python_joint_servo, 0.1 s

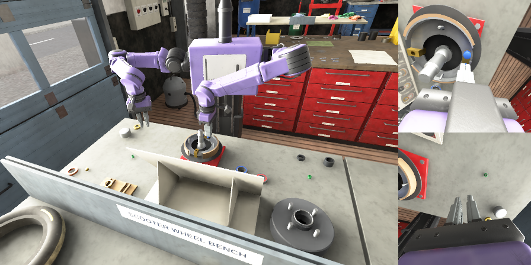R joints 164 86 19 129 -49 -111 -121, 377 -340 173, 0 0 -100, 29 -96 0, 15. L joints 108 6 69 110 -57 -79 18, 334 -59 99, 1 0 -100, -97 23 -1, 0. Torso joints 820. Base. Camera 1104 50 672, -79 -16 -59, -15 99 -7
right.servo_j([2.869, 1.509, 0.338, 2.257, -0.858, -1.931, -2.106])
right.gripper.move(0.015)
left.servo_j([1.879, 0.111, 1.207, 1.927, -0.995, -1.383, 0.312])
left.gripper.move(0.000)
torso.move(0.820)
base.move(0.000, 0.000, 0.000)

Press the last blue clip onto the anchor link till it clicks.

right.servo_j([2.858, 1.548, 0.312, 2.231, -0.915, -1.925, -1.999])
right.gripper.move(0.030)
left.servo_j([1.929, 0.179, 1.230, 1.978, -0.947, -1.410, 0.297])
left.gripper.move(0.005)
